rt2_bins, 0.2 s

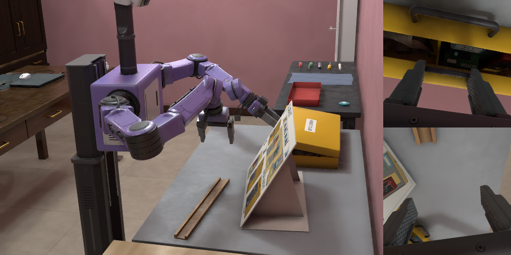R 382 -110 149, 3 37 -93, -100 9 0, 90. L 574 223 101, 78 -7 -62, 9 100 0, 60. Base. Camera 622 -1750 756, -19 93 -32, 98 18 -4

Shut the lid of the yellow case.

0 128 128 128 128 128 128 11 126 128 114 128 130 128 121 128 128 128
